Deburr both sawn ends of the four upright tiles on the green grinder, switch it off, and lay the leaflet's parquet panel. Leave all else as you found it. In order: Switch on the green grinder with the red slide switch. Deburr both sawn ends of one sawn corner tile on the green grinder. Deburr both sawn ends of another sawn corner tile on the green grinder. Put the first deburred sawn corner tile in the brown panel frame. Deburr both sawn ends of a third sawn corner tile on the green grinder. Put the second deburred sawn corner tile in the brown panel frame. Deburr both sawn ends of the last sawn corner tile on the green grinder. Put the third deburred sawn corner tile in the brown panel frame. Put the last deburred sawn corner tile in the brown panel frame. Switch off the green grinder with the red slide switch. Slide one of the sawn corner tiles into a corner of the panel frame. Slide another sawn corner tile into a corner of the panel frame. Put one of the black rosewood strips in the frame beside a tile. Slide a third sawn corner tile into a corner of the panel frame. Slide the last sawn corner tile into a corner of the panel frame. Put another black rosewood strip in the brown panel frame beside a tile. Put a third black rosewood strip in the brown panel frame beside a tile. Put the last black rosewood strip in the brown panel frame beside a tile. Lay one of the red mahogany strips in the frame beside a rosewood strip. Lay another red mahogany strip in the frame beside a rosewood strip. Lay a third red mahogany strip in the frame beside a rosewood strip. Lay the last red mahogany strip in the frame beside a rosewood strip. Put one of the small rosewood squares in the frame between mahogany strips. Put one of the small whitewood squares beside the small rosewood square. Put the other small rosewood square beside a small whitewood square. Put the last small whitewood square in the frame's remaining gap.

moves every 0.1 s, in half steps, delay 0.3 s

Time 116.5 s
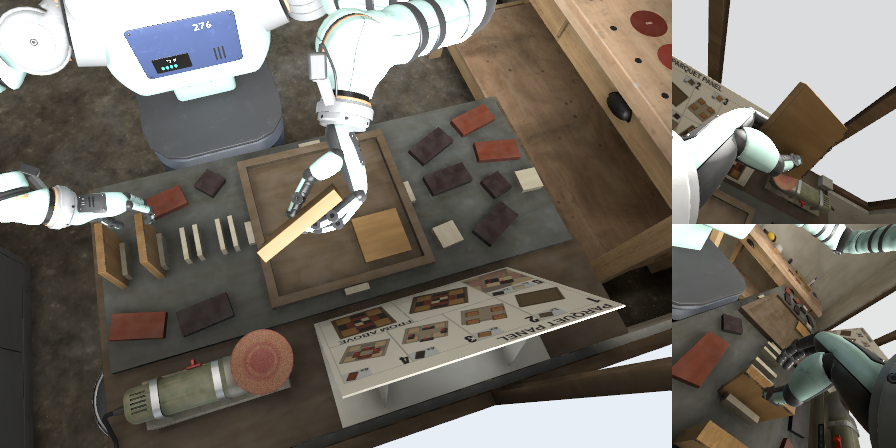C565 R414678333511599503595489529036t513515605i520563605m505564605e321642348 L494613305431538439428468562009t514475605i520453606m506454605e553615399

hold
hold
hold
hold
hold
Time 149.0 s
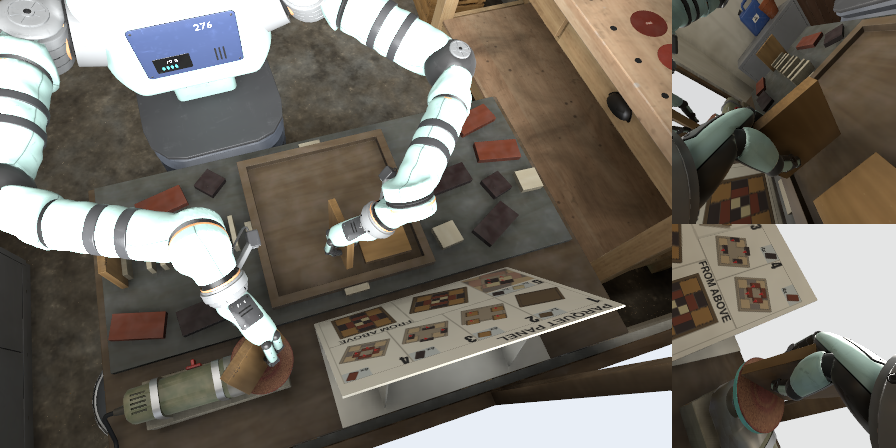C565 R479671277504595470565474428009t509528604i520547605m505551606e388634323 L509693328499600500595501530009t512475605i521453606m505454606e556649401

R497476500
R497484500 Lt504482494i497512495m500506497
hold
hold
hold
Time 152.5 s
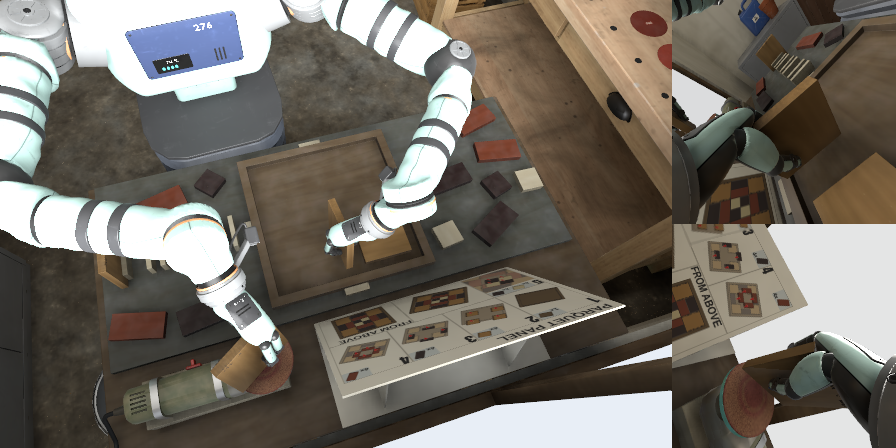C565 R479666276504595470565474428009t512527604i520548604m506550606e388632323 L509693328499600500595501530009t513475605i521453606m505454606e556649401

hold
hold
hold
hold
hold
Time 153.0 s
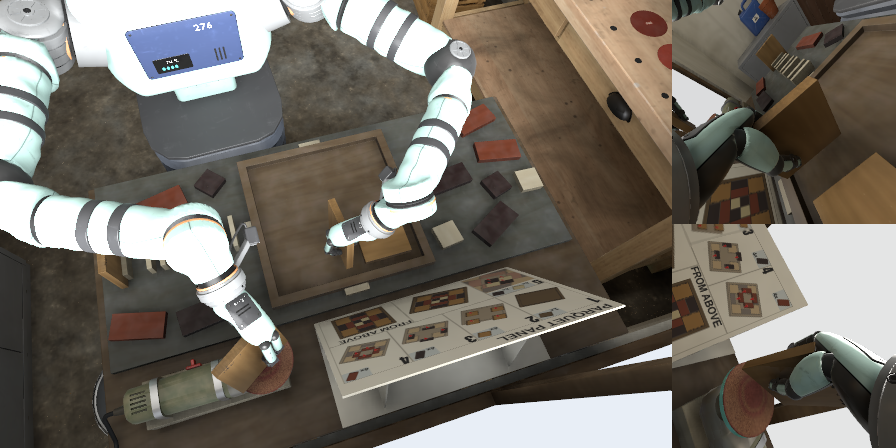C565 R479666276504595470565474428009t511528604i520548604m506550606e388632323 L509693328499600500595501530009t513475605i521454606m505454606e556649401

hold
hold
hold
hold
hold
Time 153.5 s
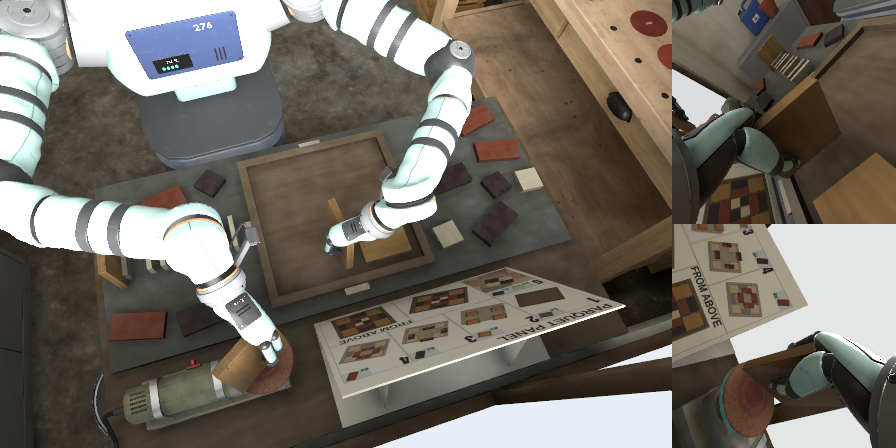C565 R479666276504595470565474428009t511528604i520548604m506550606e388632323 L509693328499600500595501530009t513475605i521454606m505454606e556649401

hold
hold
hold
hold
hold
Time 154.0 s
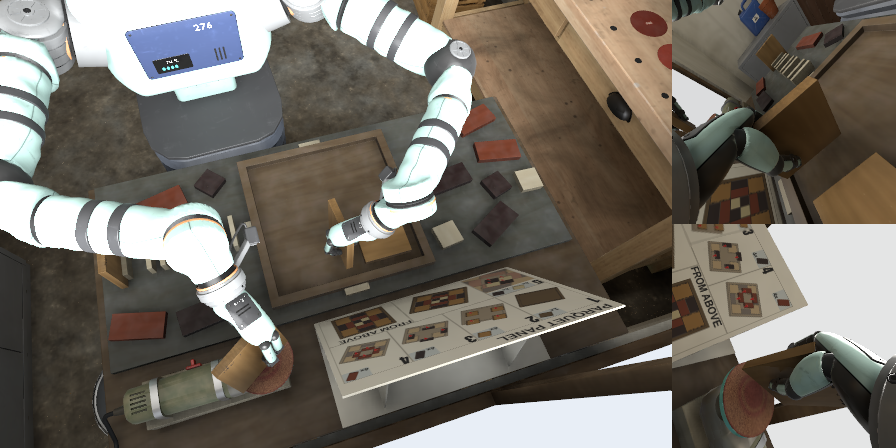C565 R479666276504595470565474428009t511528604i520548604m506550606e388632323 L509693328499600500595501530009t513475605i521454606m505454606e556649401

hold
hold
hold
hold
hold
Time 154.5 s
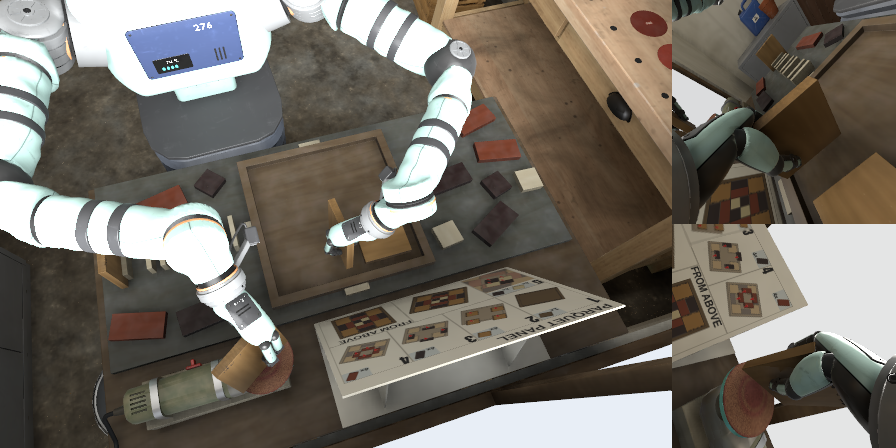C565 R479666276504595470565474428009t511528604i520548604m506550606e388632323 L509693328499600500595501530009t513475605i521454606m505454606e556649401

L499498501
L499506501501502499500
L496514501501504499500
L496522501500506497500
L497526503500508497500t503486496i497510496m500504498
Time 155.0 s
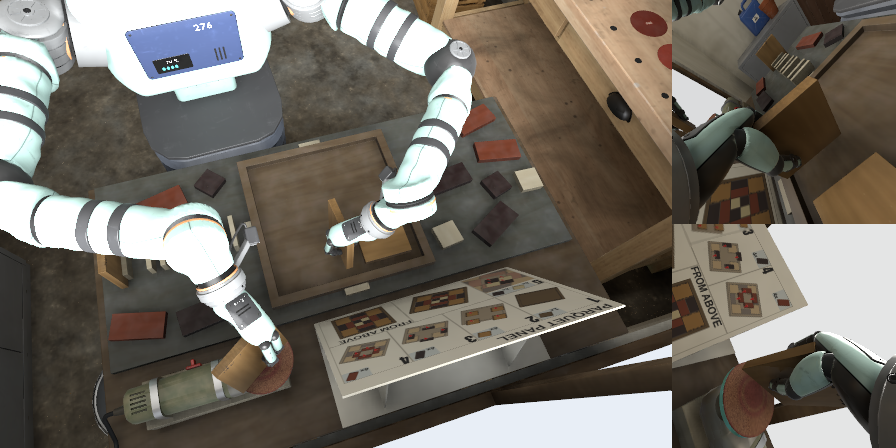C565 R479666276504595470565474428009t511528604i520548604m506550606e388632323 L509693327499600500595500530009t513475605i521454606m505454606e556649400

L497520503t501495499i499503499m500501500
L499512501499504499500t500501500i500499500m500499500
L499504501t500501500i500499500m500499500
L499498501500502500500t500501500i500498500m500498500
Lt500502500i500498500m500498500
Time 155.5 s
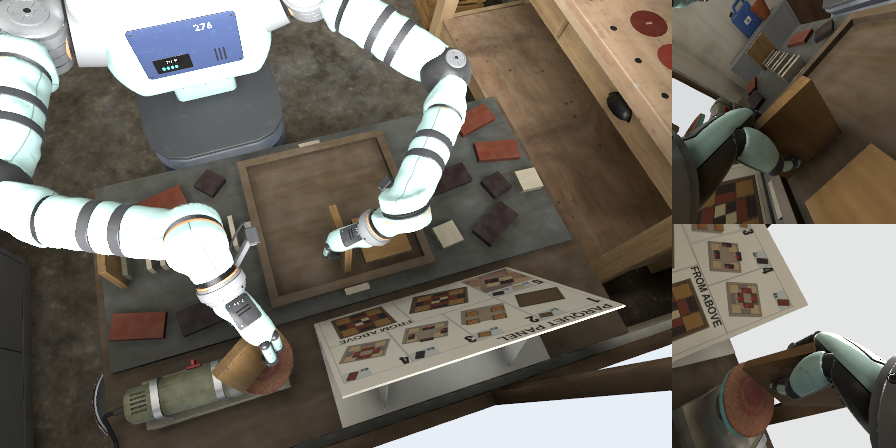C565 R479666276504595470565474428009t511528604i520548604m506550606e388632323 L508699327501600501597499525010t513476605i521453606m506453606e554652399

L497494503t500505499i500493499m500493499
L497486505500498500500t500508499i499489499m500489499
L498472510500496500500t500504500
L498454515499496501500t500500499
L495442521499494501500t500498500i500498500
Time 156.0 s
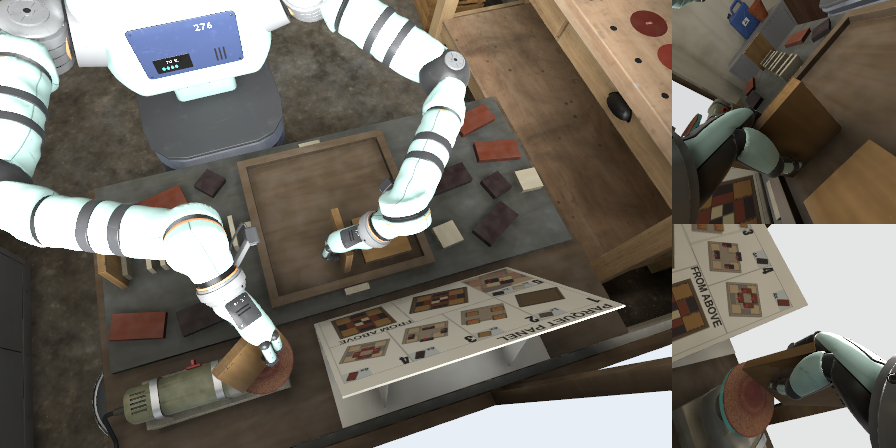C565 R479666276504595470565474428009t511528604i520548604m506550606e388632323 L509700328501600501597499524020t513480605i521448606m506448605e554652399

L495444521500494500500e512464513
L494454514500496497500
L481474503503498489500
L468494494507498481500
L455508489507500475500
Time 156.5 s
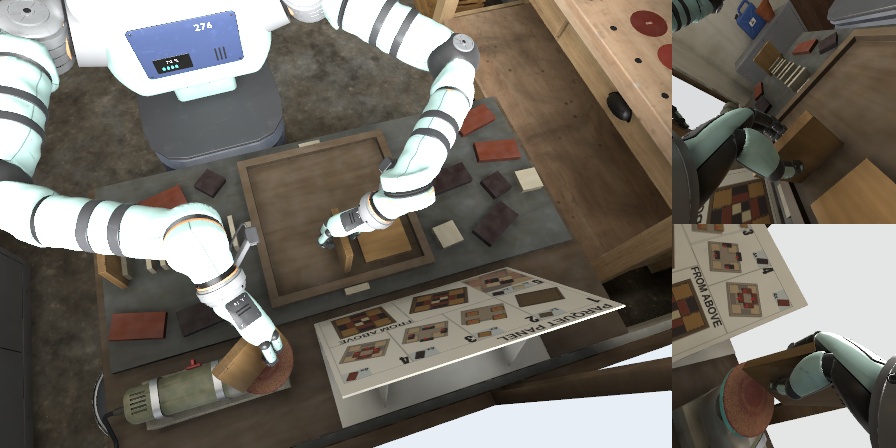C565 R479666276504595470565474428009t511528604i520548604m506550606e388632323 L508689331500600500596500528029t513482604i520440605m506440605e557646403

L447514486507500472500
L447518486509500471500
R497492503 L450524489509500471500
R498484504 L457532490507500469500
R500472506 L462536491507500469500
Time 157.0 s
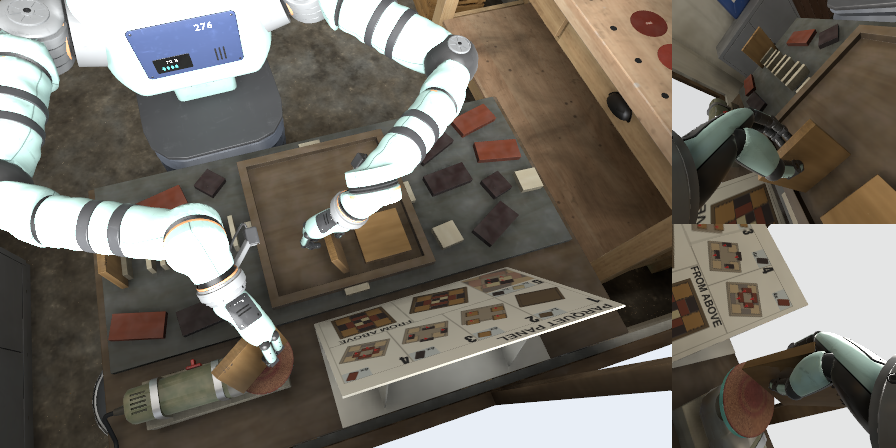C565 R479666276504595470565475428009t511528604i520548604m506550606e388632323 L499689329521597507593478529029t513482604i520440605m506440605e550640390

R501456507504498499500 L468540494507500472500
R502442509507496496500 L475540496507500475500
R506434513519492488500 L482530498505500479500i500501500
R509434516535486479500 L486518499504500486500
R512434519550482472500 L485508498
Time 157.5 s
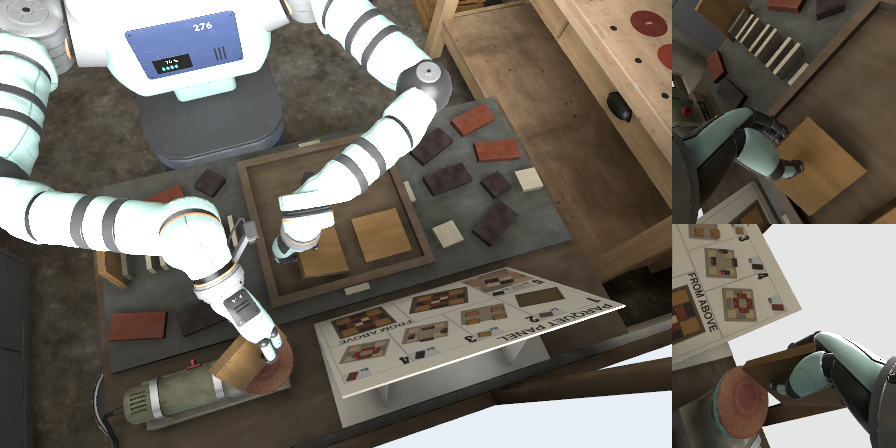C565 R479659277505596472565475428009t511528604i520548604m506550606e389628323 L489699326547587515583451525029t513481604i520440605m506440605e536640376

R514438522561480467500 L480500496499500499500
R516440521567484467500 L482486498
R517442522568488471500 L489470499
R517444525568492474500 L493446501
R518446527567496475500 L494426503t500503500i500497500m500497500
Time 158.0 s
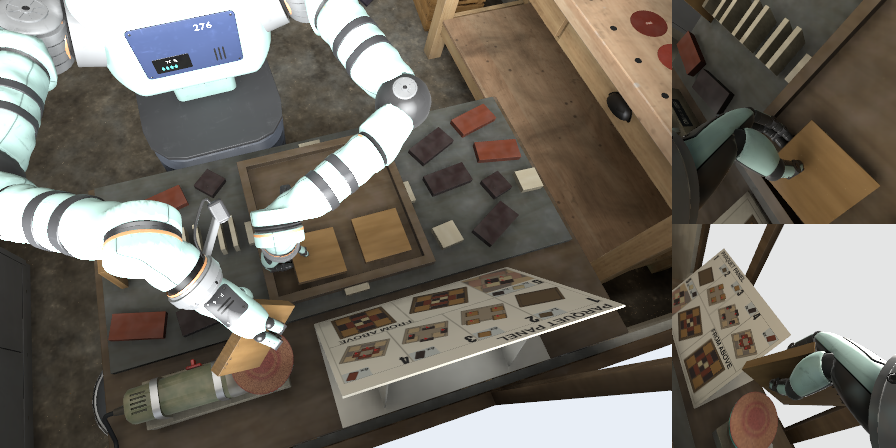C565 R483642283529595516571490431009t511528604i520548604m506550606e392625324 L485703325555582517578443524029t513481604i520441605m506440605e530640372

R518446527564502478500 L496426501t500505500i500495500m500495500
R517448528562506479500 L500434500t500504500
R517448531562512479500 L507434502496492504500
R515448529561516478500t502516494m499490495 L510432502490482509500
R514448531559520476500 L517430501482468519500
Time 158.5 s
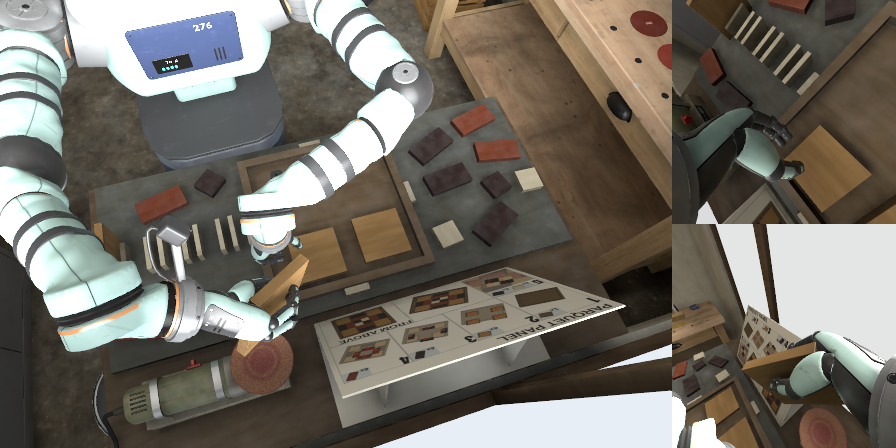C565 R489626290546558567575516435009t510528604i520548604m506550606e405622328 L483687324555582516578443524035t513484604i520437605m506437605e530629372

R514448533557526476500e456554481 L523430501474456528500
R515450535554530476500 L528430504471448539500
R514454533547530474500 L532430506469442546500
R508466527534524481500 L534432505472440552500
R503478519521516487500 L534434505474442555500
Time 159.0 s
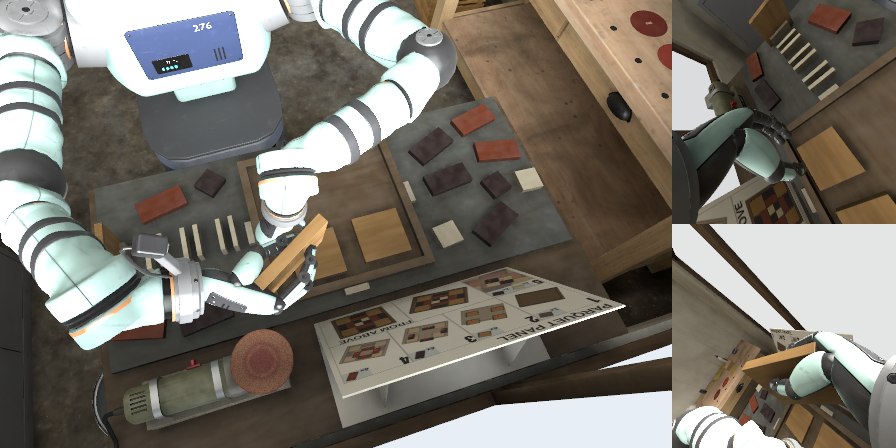C565 R494613297564509576569535437009t510528604i520548604m506550606e398630325 L487671324539591515577459549038t513486604i520436605m506435605e539623380

R501488510509508492500 L535436503478446557500
R498496504 L534438502483448559500
Rt503517495 L532438503487450560500
L531440505492452560500
L531440505497452559500
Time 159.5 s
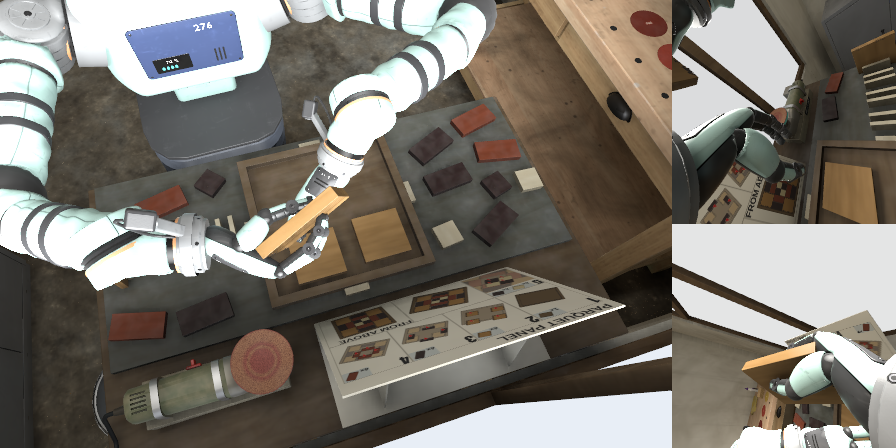C565 R497604302577479561563543435009t510528604i520548604m506550606e390636323 L495652324481598495540513591038t513486604i520436605m506435605e559623407

L530440503500452559500
L528440504504452558500
L527440503508452557500
L525440504512450556500
L524438503518448553500
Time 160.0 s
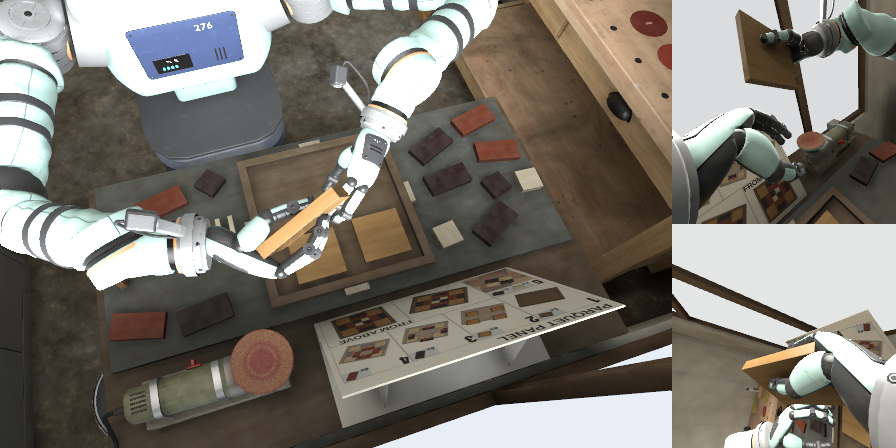C565 R497604302577479561563543435009t511528605i520548604m506550606e390636323 L502636324442577473489525596038t513486604i520436605m506435605e562621422

L524436503523448549500
L524436503525450542500
L520436501521460532500
L516436497517470522500
L504446483511480512500e486474464
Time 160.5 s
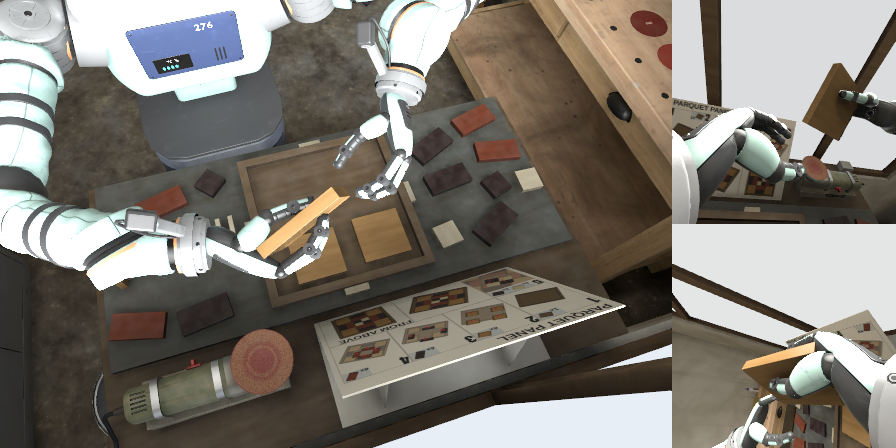C565 R497604302577479561563543435009t511528605i520548604m506550606e390636323 L511618324429547447436489576038t513486604i520436605m506435605e561613428

L489460472507490505500
L483480475
L483496483
L489500494
hold
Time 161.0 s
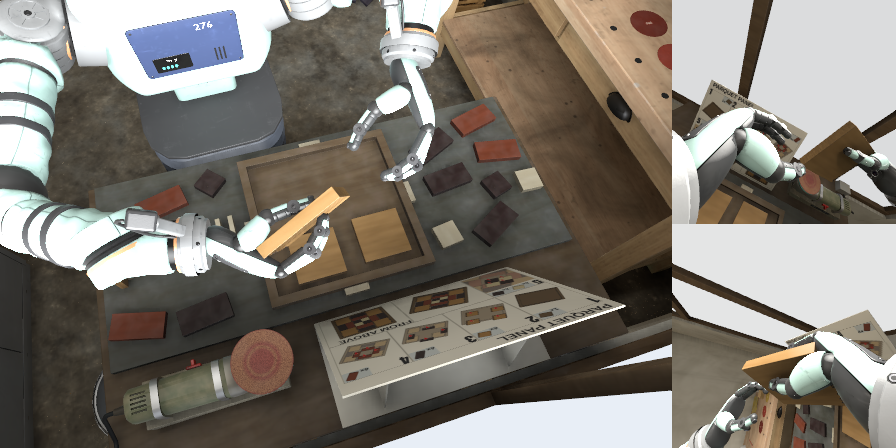C565 R497604302577479561563543435009t511528605i520548604m506550606e390636323 L513604320434543438425470559038t513486604i520436605m506435605e558608419

L497498503
hold
hold
hold
hold
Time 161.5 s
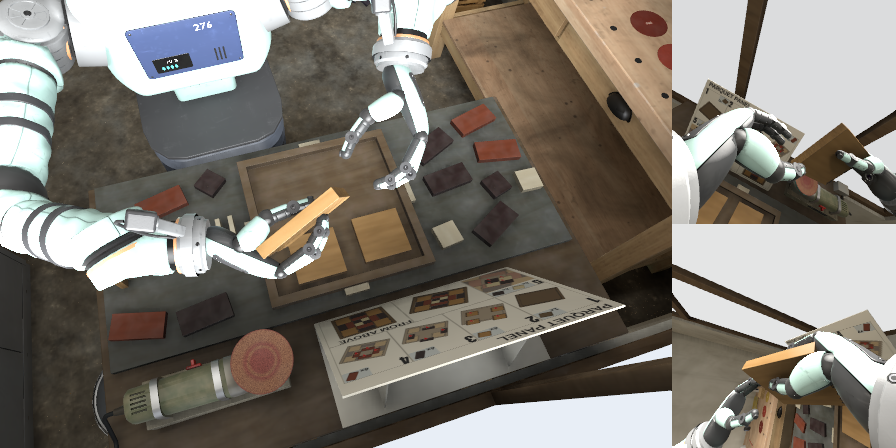C565 R497604302577479561563543435009t511528605i520548604m506550606e390636323 L511605318434543438425470559038t513486604i520436605m506435605e558608418

hold
hold
R497496503 L496496501
hold
hold
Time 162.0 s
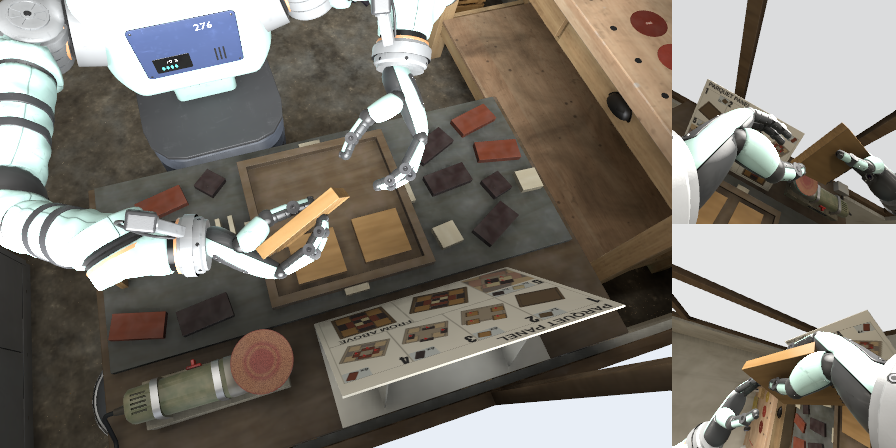C565 R497604302577479561563543435009t511528605i520548604m506550606e390636323 L511605318434543438425470559038t513486604i520436605m506435605e558608418

hold
hold
L492500497497504497500
L487506488496508496500
L477512477496510496500
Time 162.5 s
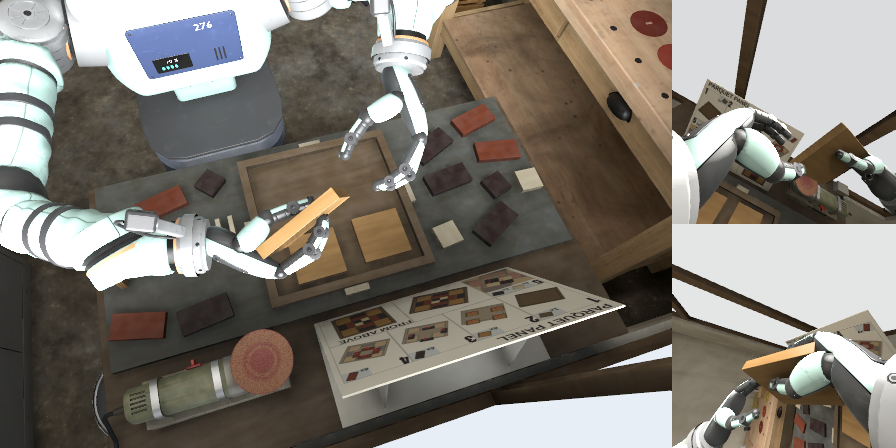C565 R497604302577479561563543435009t511528605i520548604m506550606e390636323 L511605318434543438425470559038t513486604i520436605m506435605e558608418

L468516467495512494500
L458522465496508496500
L452524468t500496500i500503500m500503500
L453520475t500494500i500505500m500505500
L460514479t500494500i500505500
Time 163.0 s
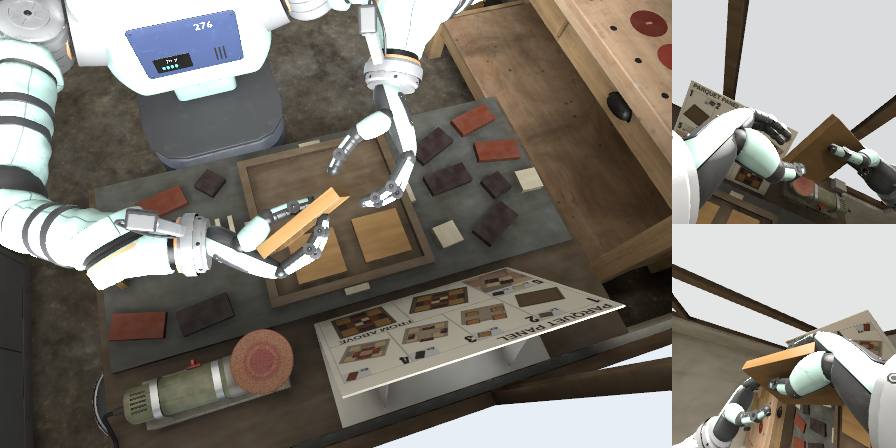C565 R497604302577479561563543435009t511528605i520548604m506550606e390636323 L507608313431544442429475566038t513486604i520436605m506435605e557610413

L472508487t500495500i500505500m500505500
L485504495t500496500i500505500m500505500
L494500500t500496500i500505500m500505500
Lt500496500i500505500m500505500
L497496503t500496500i500505500m500505500
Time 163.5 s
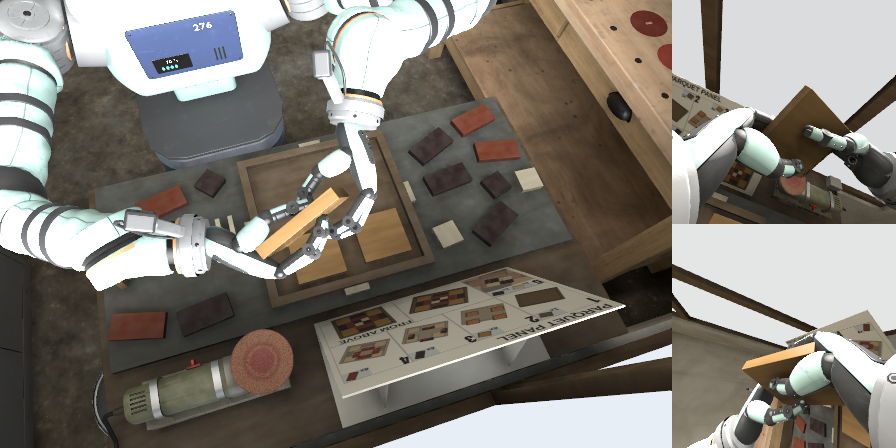C565 R497604302577479561563543435009t511528605i520548604m506550606e390636323 L496614305431544442429476566025t513479605i520442605m506441605e553611402

Lt500496500i500505500m500505500
Lt500495500i500505500m500505500
Lt500499500i500505500m500505500
Lt500498500i500501500m500501500
Lt500492497i499504498m499502498
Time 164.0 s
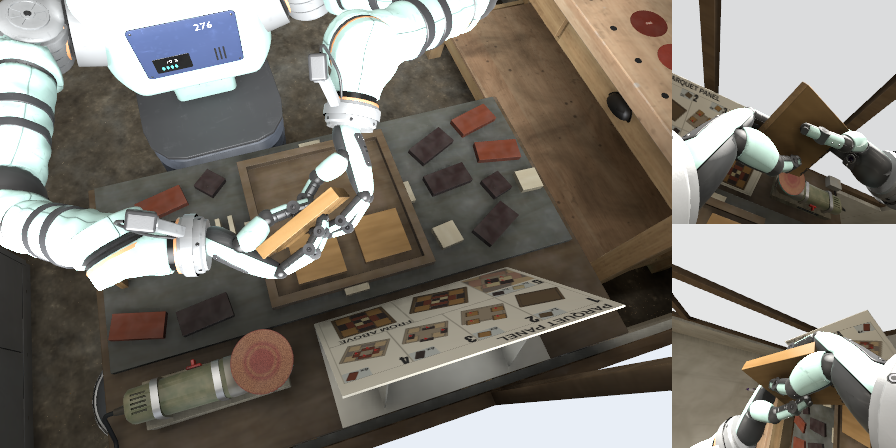C565 R497604302577479561563543435009t511528605i520548604m506550606e390636323 L496614305431544442429476566013t513474605i520449606m506449605e553611402

Lt501485495i498506497m499504497
Lt502482494i498508497m499507497
Lm500507497
hold
hold
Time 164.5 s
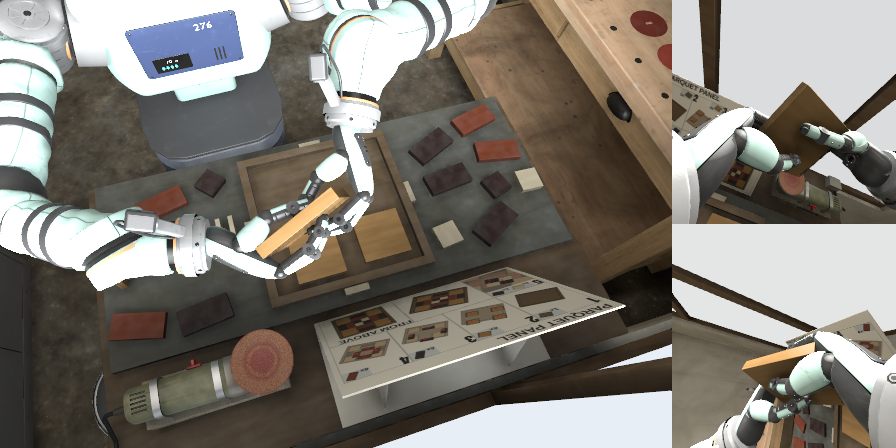C565 R497604302577479561563543435009t511528605i520548604m506550606e390636323 L496614305431544442429476566010t513472604i520451605m505450605e553611402

hold
hold
hold
hold
Rt502510497i499497499m499495498
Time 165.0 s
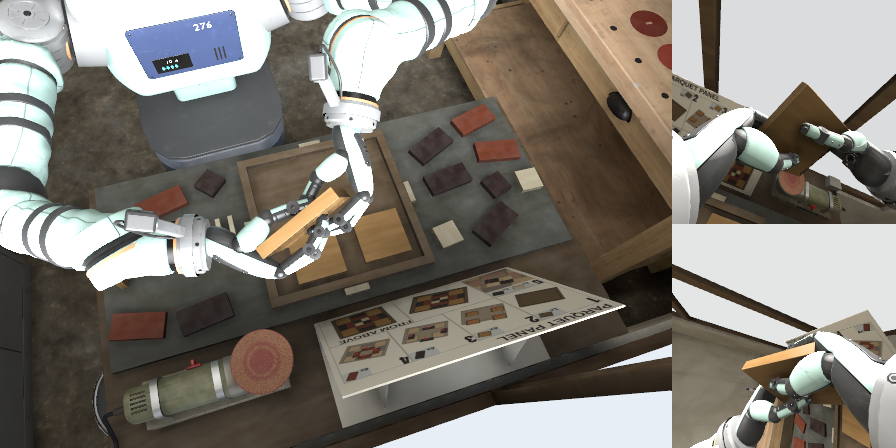C565 R497604302577479561563543435009t511528605i520548604m506550606e390636323 L496614305431544442429476567009t513472604i520450605m506450605e553611402

Rt500501500i500499500m500499500
Rt500499500i500501500m500501500
Rt500498500i500501500m500501500
Rt500498500i500502500m500502500 L498498504
Rt500498500i500503500m500502500
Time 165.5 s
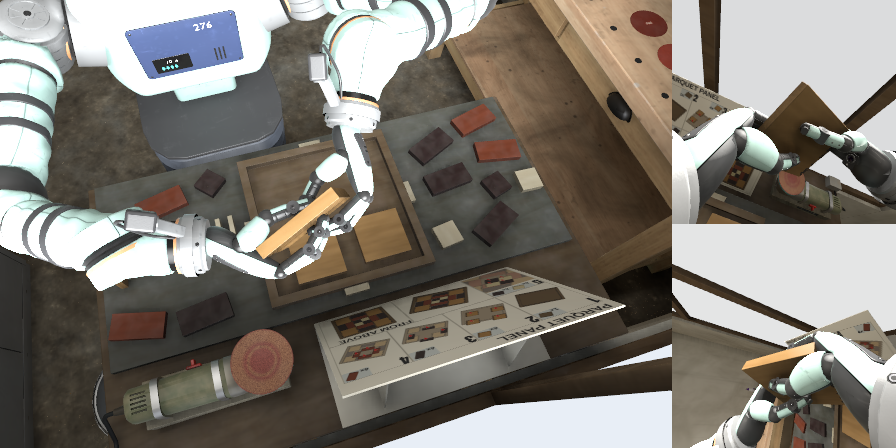C565 R497604302577479561563543435011t511527605i521549605m506551606e390636323 L496614305431544442429476566009t513472604i520450605m506450605e553611402

Rt501493499i500509500m500508499
Rt501490500i500513501m500511499
Rt502492500i500510501m499509499
hold
hold
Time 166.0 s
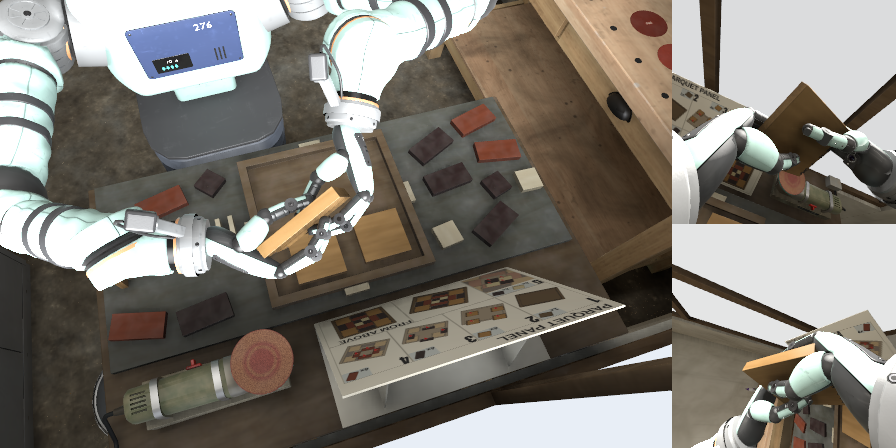C565 R497604302577479561563543435022t511521604i521555605m506557606e390636323 L496614305431544442429476566009t513472604i520450605m506450605e553611402

hold
hold
hold
hold
hold
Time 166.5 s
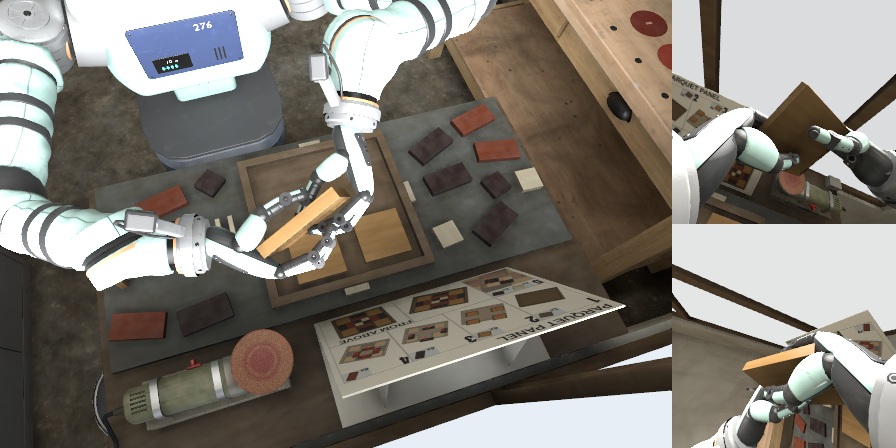C565 R497604302577479561563543435036t513515605i521563606m505564605e390636323 L496614305431544442429476566009t513472604i520450605m506450605e553611402

R486500494
R466506477
R443512460
R425514446
R426514448
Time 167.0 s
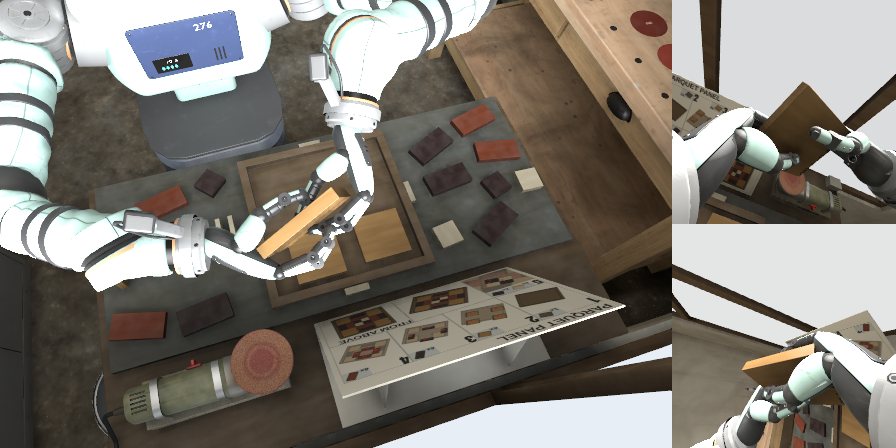C565 R496604301577479561563543435036t513515605i521563606m505564605e389637323 L496614305431544442429476566009t513472604i520450605m506450605e553611402

R441512458
R463508477
R483502493 L500496503
hold
R500496503
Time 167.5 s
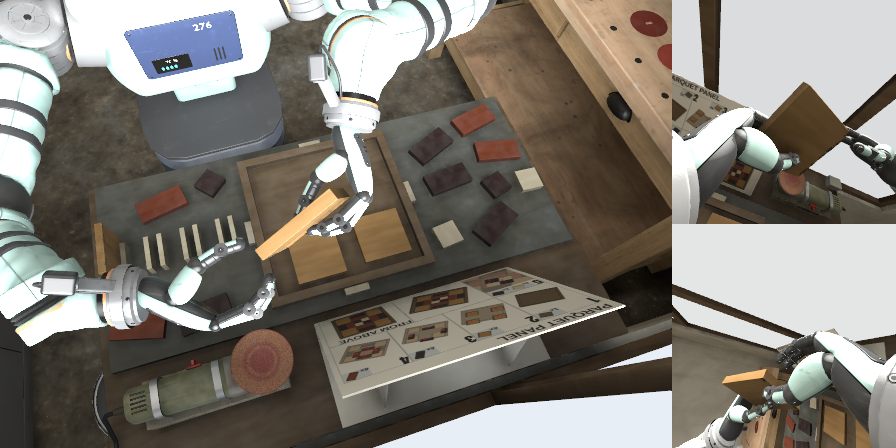C565 R480609288577479561563543435036t513515605i521563606m505564605e382641322 L496614305431544442429476566009t513472604i520450605m506450605e553611402

hold
hold
R494498503
R483506502492500500500
R462522502476500500500e470514500
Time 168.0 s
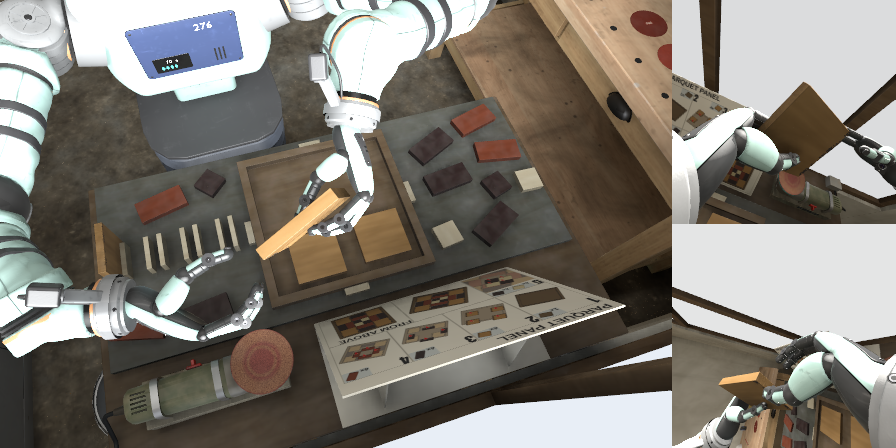C565 R478609287577479561563543435036t513515605i521563606m505564605e381641322 L496614305431544442429476566009t513472604i520450605m506450605e553611402

R433540503459498502500e445526504
R405560507442496504500e423536510
R383578516426492507500e405544520
R368594529412486512500e390542534
R360606547403480517500e381536547
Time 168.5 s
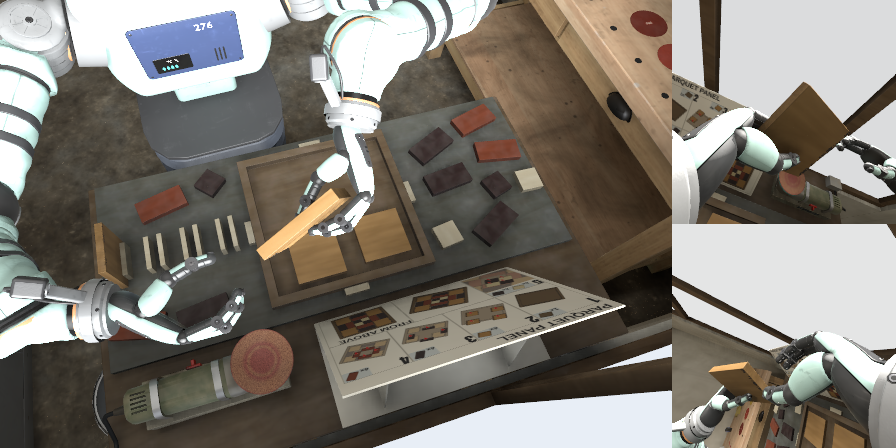C565 R468617287577494564563528427036t513515605i521563606m505564605e368647323 L496614305431544442429476567009t513472604i520450605m506450605e553612402

R360612566398470524500e380524561
R365614580396460531500e386508570
R375608591400450536500e394488573
R389600594412442536500e411474572
R404588594424436535500e430466565
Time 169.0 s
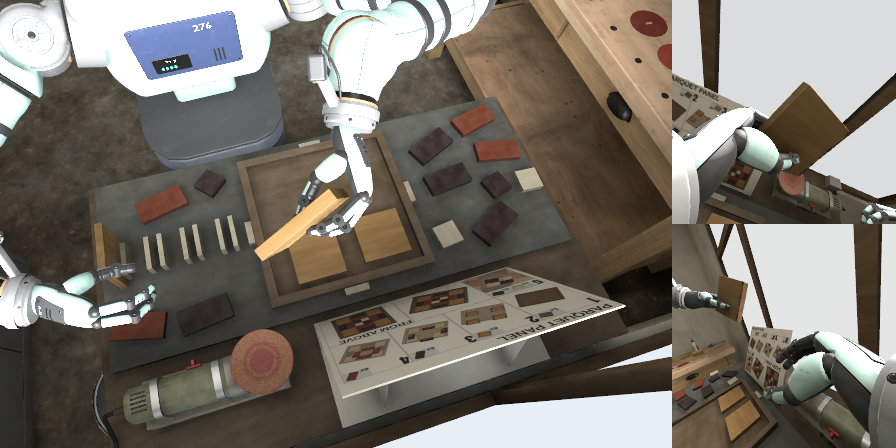C565 R431647298561560552575475439036t513515605i521563606m505564605e334655339 L496614305431544442429476567009t513472604i520450605m506450605e553611402

R420572590439436533500e447460555
R436556581455442527500e464462543
R453538564470452521500e477466528
R471522542482466513500e488476513
R486510520493482507500 Le499500499
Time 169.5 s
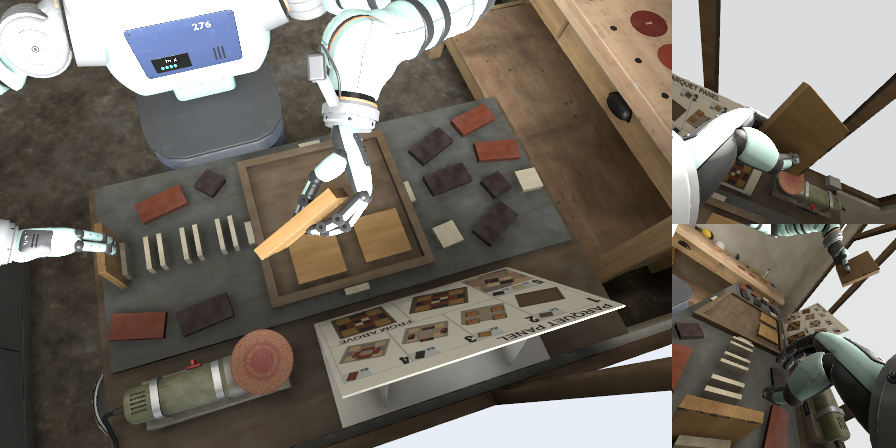C565 R403673321520597512598479507036t513515605i521563606m505564605e314646357 L496614305431544442429476567009t513472604i520450605m506450605e553611402

R495500507
hold
hold
hold
hold
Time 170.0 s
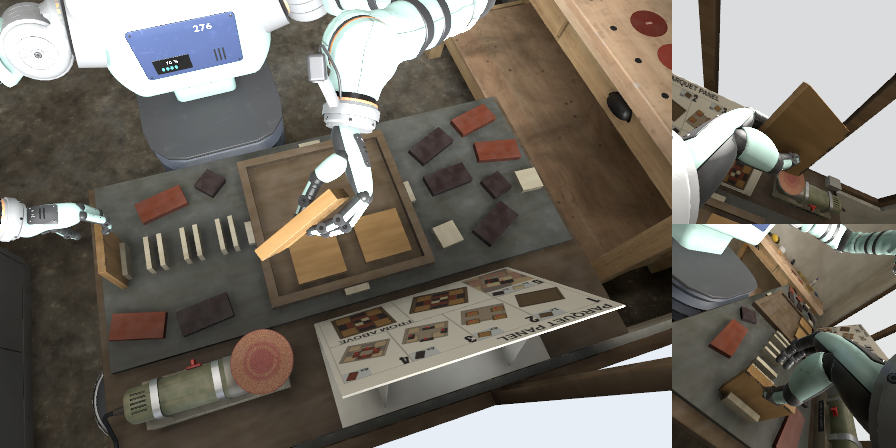C565 R397678327510599503595489529036t513515605i521563606m505564605e312642360 L496614305431544442429476567009t513472604i520450605m506450605e553611402

hold
R503498503
hold
hold
hold
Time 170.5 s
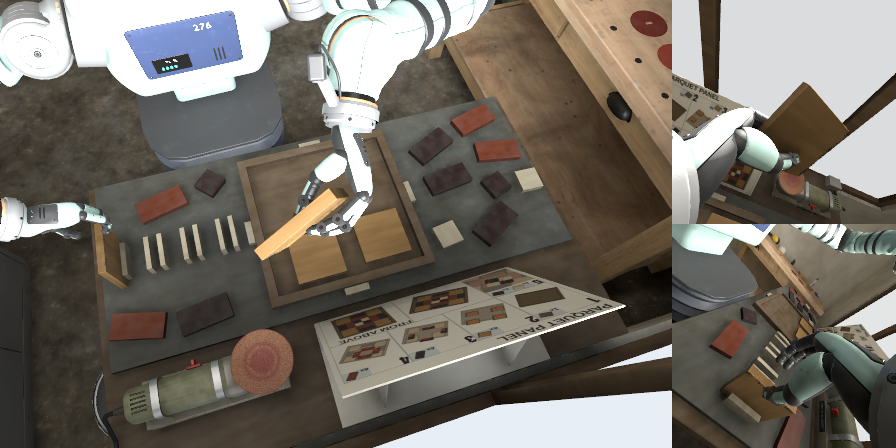C565 R397678328510599503595489529036t513515605i521563606m505564605e312642359 L496614305431544442429476566009t513472604i520450605m506450605e553611402

hold
hold
hold
R500506503 L496506496502504490500
R500520503 L491518484504510478500
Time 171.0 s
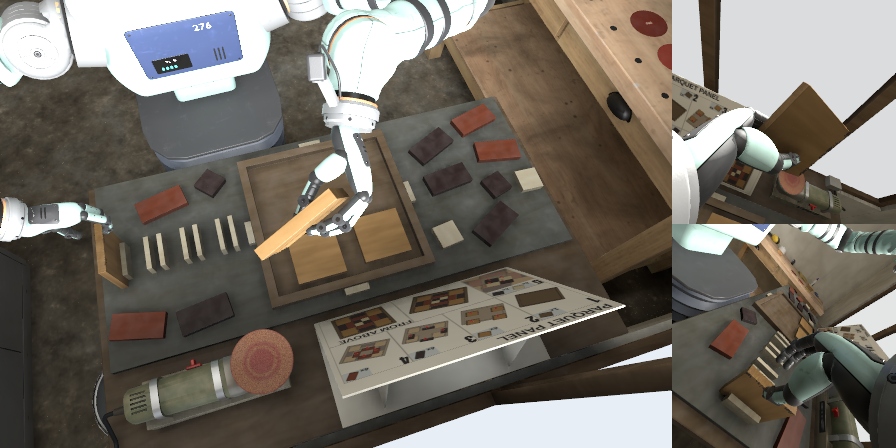C565 R397678328510599503595489529036t513515605i521563606m505564605e313642359 L496614305431544442429476566009t513472604i520450605m506450605e553611402

R501540501 L479538468509516462500
R501558501t500504500i499496500m500497500 L471554456513522445500
R499566501t500506500i499494500m500495500 L466562447513526437500
R497560503t500506500i500494500m500495500 L463566444514528434500
R498544504t500505500i500494500m500495500 L463566447515528433500
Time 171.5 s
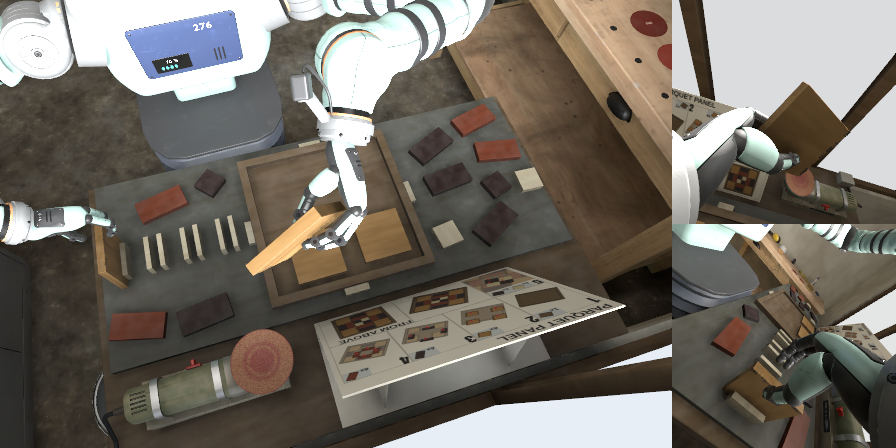C565 R398685328510599504595489529036t513515605i521563606m505564605e313648359 L493621300438561452432488572009t513472604i520450605m506450605e547611393

R501524504t500505500i500494500m500495500 L463568447516530434500
R501508504t500505500i500494500m500495500 L468572446522530437500
Rt500504500i500494500m500495500 L470576446527528443500
Rt500505500i500494500m500495500 L479580452530524462500
Rt500505500i500493500m500495500 L489580461532516482500
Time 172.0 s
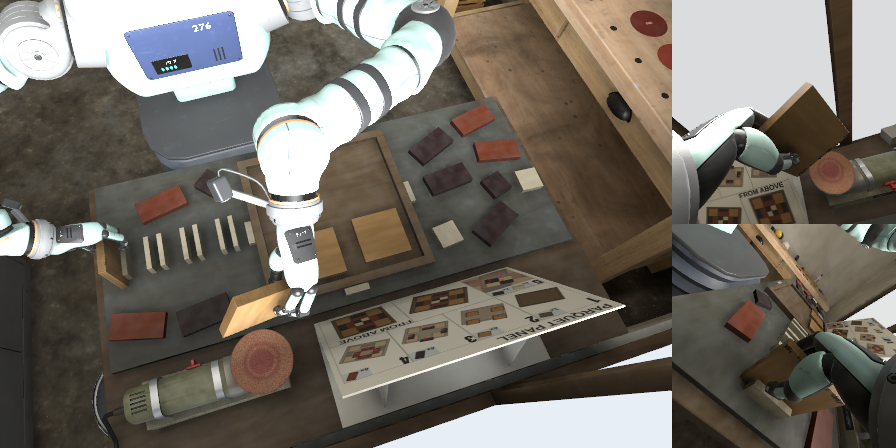C565 R397698328510599504595489529019t513523605i520553606m505556605e313655361 L484642285477595478455510589009t513472604i520450605m506450605e527614373

Rt500500499i500499499m500495500 L499564474529506496500
Rm500497500 L504542486522502504500
Rt500509498i498493498m500498499 L503520495514500504500
Rt501516496i498490498m500496498 L501504501505500503500
Rt502521493i498488496m499494496 Lt501485495i499509497m499507497
